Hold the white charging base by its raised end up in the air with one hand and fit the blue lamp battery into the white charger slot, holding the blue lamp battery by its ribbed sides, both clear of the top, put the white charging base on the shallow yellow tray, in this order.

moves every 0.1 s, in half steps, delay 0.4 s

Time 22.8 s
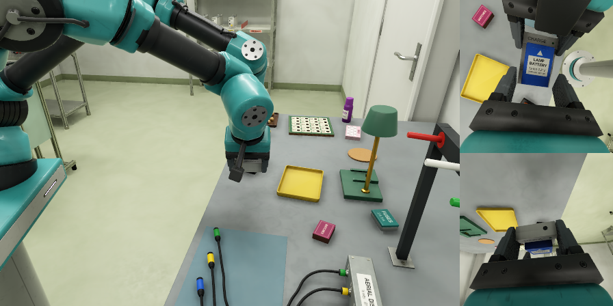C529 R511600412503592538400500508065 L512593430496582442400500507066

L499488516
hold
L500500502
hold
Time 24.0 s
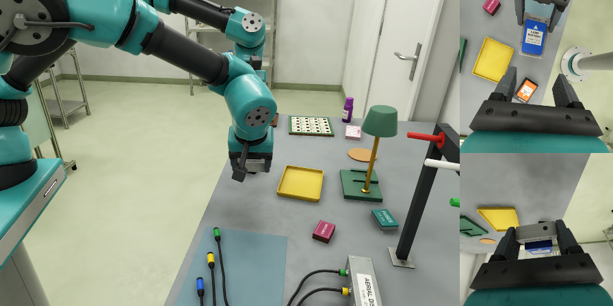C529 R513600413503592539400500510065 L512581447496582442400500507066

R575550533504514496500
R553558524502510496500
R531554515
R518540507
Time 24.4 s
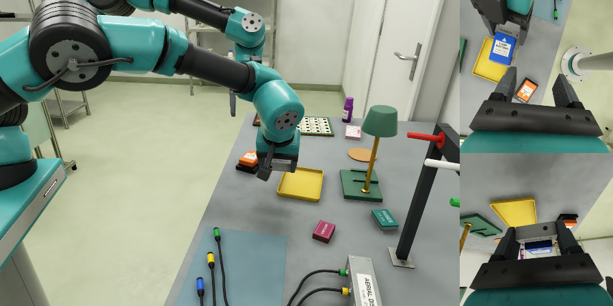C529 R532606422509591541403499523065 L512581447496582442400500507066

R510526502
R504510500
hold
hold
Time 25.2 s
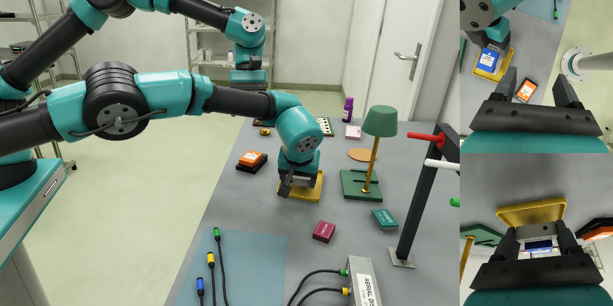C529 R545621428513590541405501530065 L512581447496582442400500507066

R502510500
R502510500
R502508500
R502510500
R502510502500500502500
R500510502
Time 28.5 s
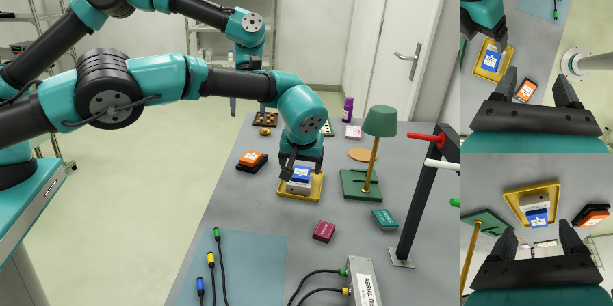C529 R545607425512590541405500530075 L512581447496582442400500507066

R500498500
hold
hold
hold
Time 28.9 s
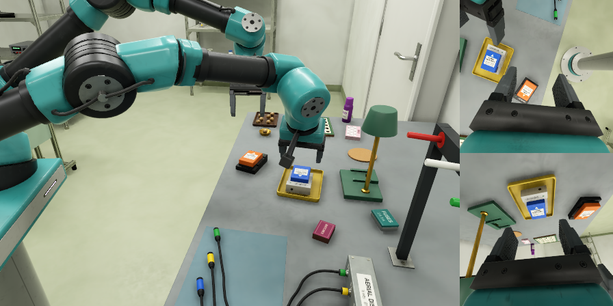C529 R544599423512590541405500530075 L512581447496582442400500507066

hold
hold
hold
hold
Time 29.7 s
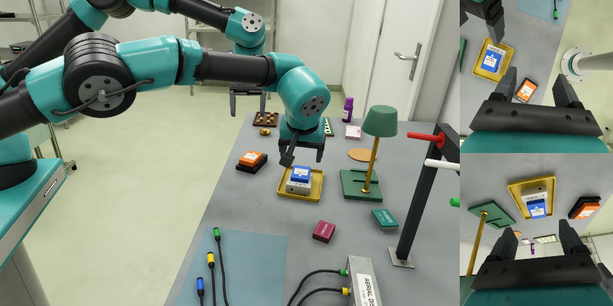C529 R544598423512590541405500530075 L512581447496582442400500507066

done
